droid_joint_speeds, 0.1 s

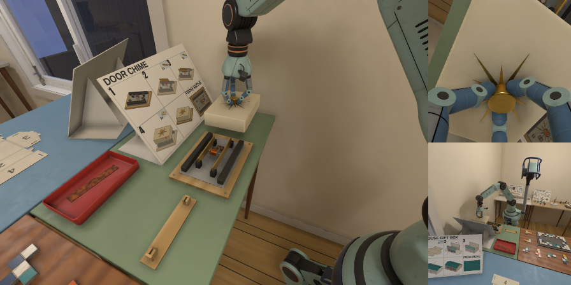R joints 19 26 83 4 62 -40, 504 -175 938, 0 1 -100, 94 33 0, 18, tips 0 -14 144, 15 8 145, -18 10 145. Torso joints 194. Base. Camera 133 328 1255, 53 -56 -63, -74 -68 -2

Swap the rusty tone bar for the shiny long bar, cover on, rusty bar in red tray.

[-0.35, -0.32, 0.52, -0.06, -0.23, 0.36, 0.79, 0.000, 0.000, 0.000, 0.000, 0.000, 0.000, 0.000, 0.000, 0.000, 0.000, 0.000, 0.000, 0.00]
